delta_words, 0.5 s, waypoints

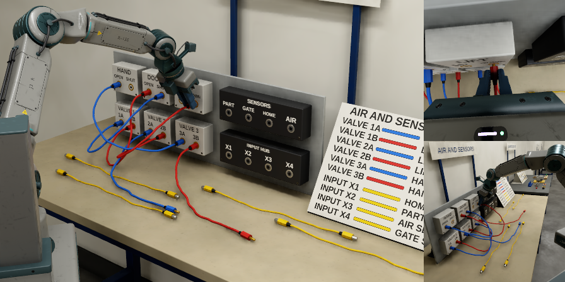R -71 639 1942, 33 87 37, 76 -1 -65, 14. Base. Camera 847, 0 36 93, 100 1 0

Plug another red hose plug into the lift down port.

R right 10 up 1 away 11 tipaway 1 ccw 1 close 14 B500500500
